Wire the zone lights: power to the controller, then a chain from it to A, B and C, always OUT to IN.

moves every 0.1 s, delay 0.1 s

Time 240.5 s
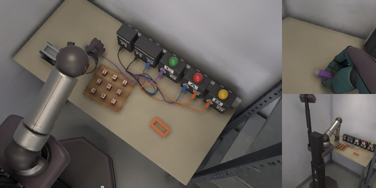C573 R441861419462588527557500582003t515534624i516559625m507543572r490540564l479539558e449735349

R500495499t501505499i501496499m500500497r500500497
R500491499m500500497l500500498
R500487499m500500497r499501498l500500498
R500482499l500501499
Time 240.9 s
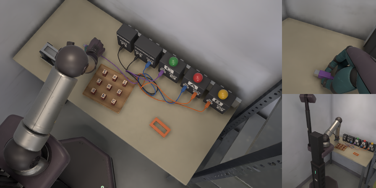C573 R441859419462588527557500582004t515533625i516559625m507544568r491540561l479540555e449734348

R500479499
R500478499
R500480498
R500484499
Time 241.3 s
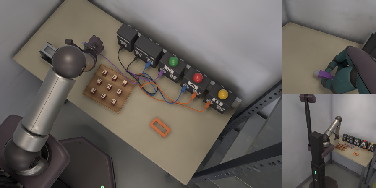C573 R440853419462588527557500582004t515533625i516559625m507544567r490541560l479541554e448729346

R501489499
R500494499
hold
hold
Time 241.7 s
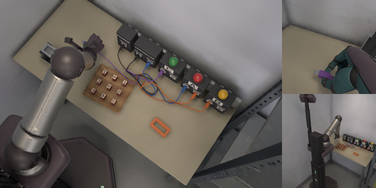C573 R441850419462588527557500582004t515533625i516559625m507544567r490541560l479541554e448726344

hold
R503494497501501501500
R506489495501503501500
R513478491502506502500
R518468488502509503500
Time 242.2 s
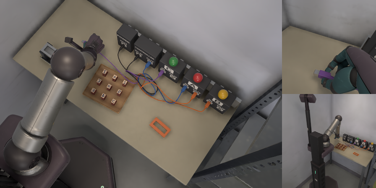C573 R441849418461588528558500581004t515533625i516559625m507544567r490541560l479541554e448725343

R525458485504512504500
R529451481504514505500
R533449478505515505500
R536451476505516505500
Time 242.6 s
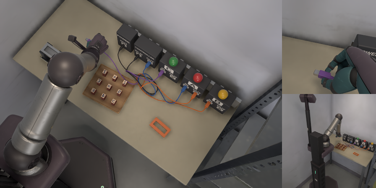C573 R448837415462585535568500574004t515533625i516559625m507544567r490541560l479541554e449716334

R540457472505516504500
R543462469504516504500
R546467465504516503500
R548470463504516503500
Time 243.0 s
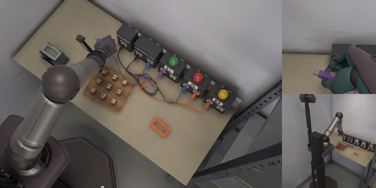C573 R461822407465581546580500560004t515533625i516559625m507544567r490541560l479541554e449706320

R549473462504516502500e499485464
R550474462504516502500e498487466
R549475462505516502500
R549477462505517501500
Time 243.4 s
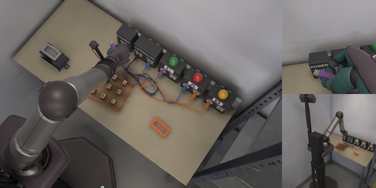C573 R477813396472578556589500545004t515533625i516559625m507544567r490541560l479541554e449701308

R549485462504518501500
R548495463504519500500
R548507464503520498500
R549516465503521497500
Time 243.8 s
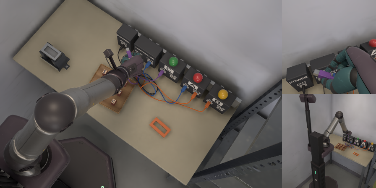C573 R493807384483575564596499527004t515533625i516559625m507544567r490541560l479541554e448699300

R550520464502521496500
R552520463502520496500t502507498
R555514462501518496500t502506498i500496499
R557509461501516497500
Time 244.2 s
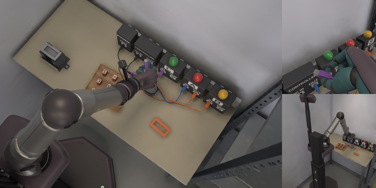C573 R510813373500573568600496504004t515533625i516559625m507544567r490541560l479541554e452702304

R558506461501515497500
R558505461501515497500t500505499
R558505461500514497500
R558505462499514497500
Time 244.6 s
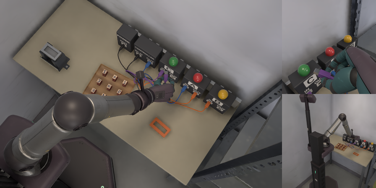C573 R530816361515572568599493487004t516533624i516560626m507544567r490541560l479541554e459707303

R558505462498514498500
R558505463497514498500
R557507463496514498500
R556510464496514498500
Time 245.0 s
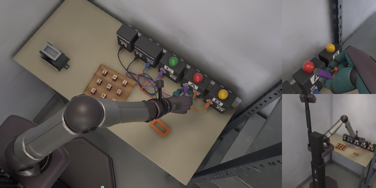C573 R549818349526573563595490472004t516533625i516560626m507544567r490541560l479541554e465712302

R552517467494514499500r500501499
R546527471492515501500t500507498i501494498l500500499
R539539476489517502500t500508498i501493498m500501499e508546562
R533548481487518504500t500509497i501492497m500501498r500501498l500500498e501561580
